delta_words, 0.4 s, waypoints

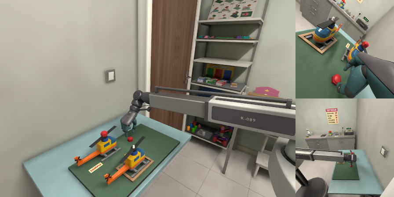R -99 543 784, 1 100 1, -64 1 -77, 21, tips 15 20 122, 15 75 123, 6 36 87, -9 31 78, -18 32 71. Base. Camera 613, 1 37 93, 100 -2 0

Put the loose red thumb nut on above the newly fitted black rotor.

R right 1 down 21 near 1 tipleft 1 close 5t500503499i500498500m500500499r500500499l501500499 B500500500
